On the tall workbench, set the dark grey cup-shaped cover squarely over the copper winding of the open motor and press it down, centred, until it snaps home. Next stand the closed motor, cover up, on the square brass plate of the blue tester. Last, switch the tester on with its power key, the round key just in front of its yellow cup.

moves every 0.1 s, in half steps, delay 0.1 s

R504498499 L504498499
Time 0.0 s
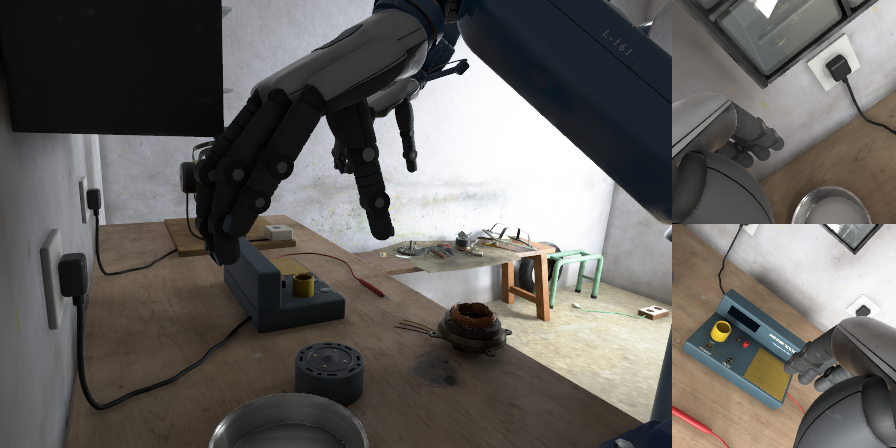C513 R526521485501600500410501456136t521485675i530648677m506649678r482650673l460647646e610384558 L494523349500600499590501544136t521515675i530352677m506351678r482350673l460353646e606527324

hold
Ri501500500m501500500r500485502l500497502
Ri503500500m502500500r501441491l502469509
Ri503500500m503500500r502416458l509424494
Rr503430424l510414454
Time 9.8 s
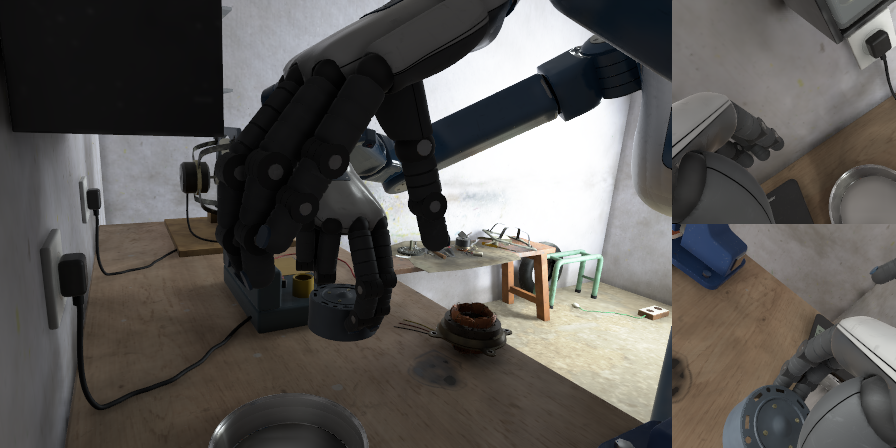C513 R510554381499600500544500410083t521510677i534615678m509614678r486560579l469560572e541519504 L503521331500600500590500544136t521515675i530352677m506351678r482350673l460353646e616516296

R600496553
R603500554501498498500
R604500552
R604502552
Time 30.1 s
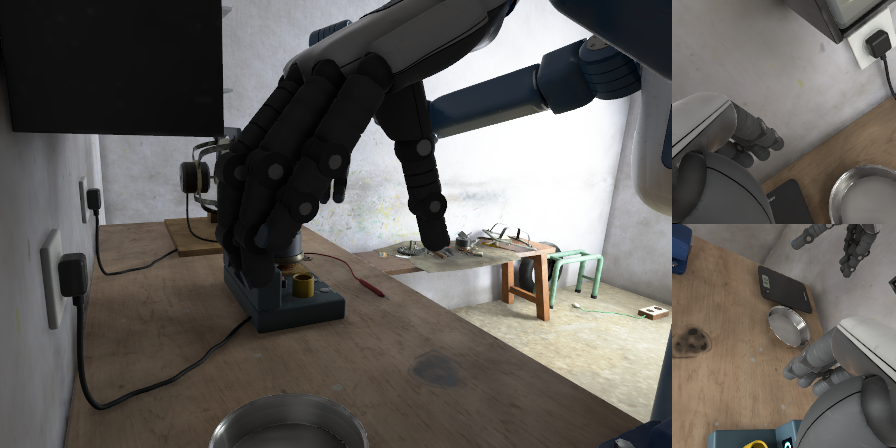C513 R502526437500600501494501400136t521486676i529643678m506645678r483646673l460641649e559497554 L503520331500600499590501544136t521515675i530352677m506351678r482350673l460353646e616516296

Rl499506497
hold
hold
hold
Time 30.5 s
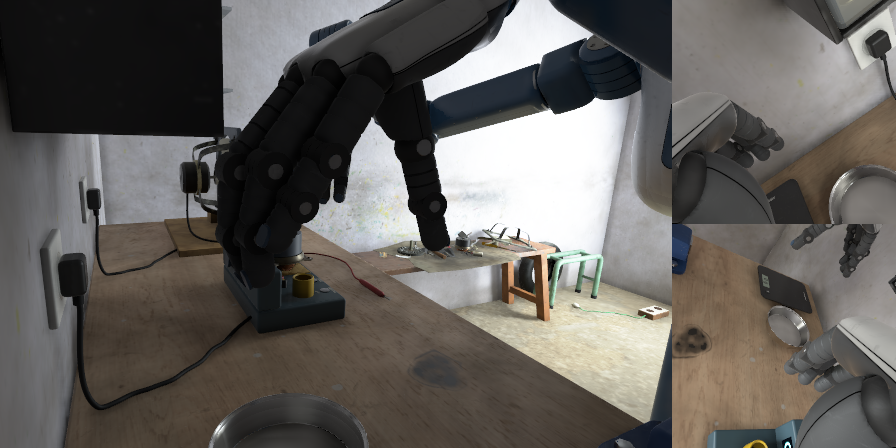C513 R502526437500600501493501400136t521485675i530649677m506649678r482649672l461645647e559497554 L503520331500600499590501544136t521515675i530352677m506351678r482350673l460353646e616516296

hold
hold
hold
hold
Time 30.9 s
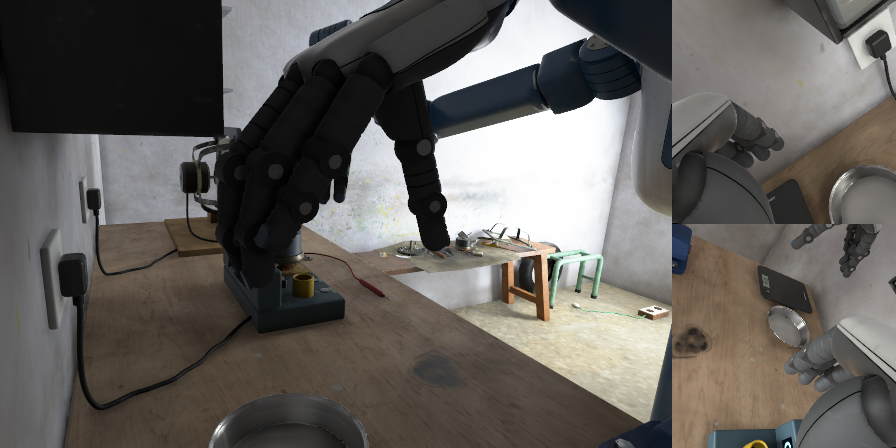C513 R502526437499600501493501400136t521485675i530649677m506649678r482649672l461645647e559497554 L503520331500600499590501544136t521515675i530352677m506351678r482350673l460353646e616516296

hold
hold
hold
hold
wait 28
done
